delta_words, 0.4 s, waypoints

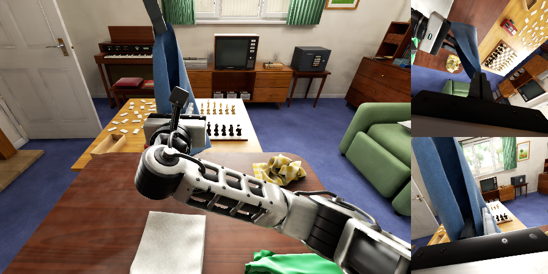R -47 193 400, 8 0 100, 100 0 -8, 14. L -86 23 400, 17 89 41, -37 -33 87, 2. Base. Head 0 34. Camera 1293, 0 57 82, 100 0 0

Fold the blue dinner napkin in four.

R right 2 down 31 tipaway 0 L right 0 open 2 B500500500
